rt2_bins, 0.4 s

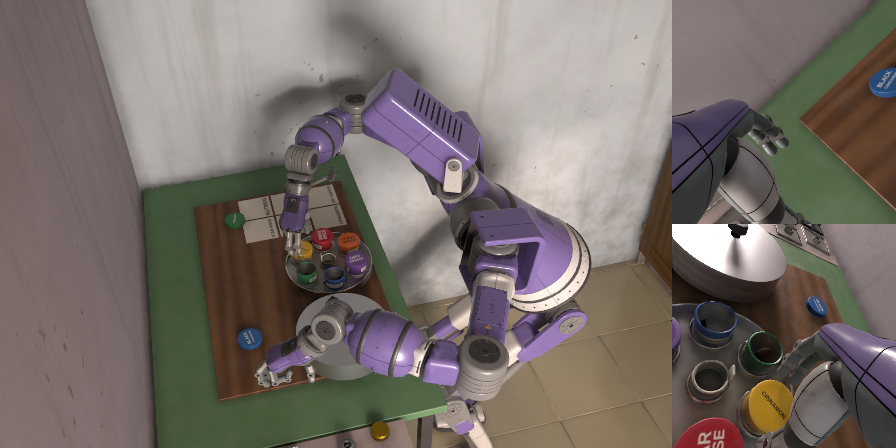R 468 -151 84, -5 -10 -99, 49 86 -11, 63, tips 16 6 125, 24 85 125, 7 84 125, -10 42 57. L 559 302 116, 0 0 -100, -99 17 0, 79, tips 15 1 125, 24 -93 126, 6 -94 126, -10 -40 66. Base. Camera 572 1262 1396, -10 -74 -67, -98 18 -5

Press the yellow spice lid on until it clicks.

0 116 107 122 116 135 128 67 127 128 128 128 128 128 128 129 128 128 126 133 128 128 128 128 128 128 45 128 128 128 128 128 128 128 128 128 128 128 128 128 128 128
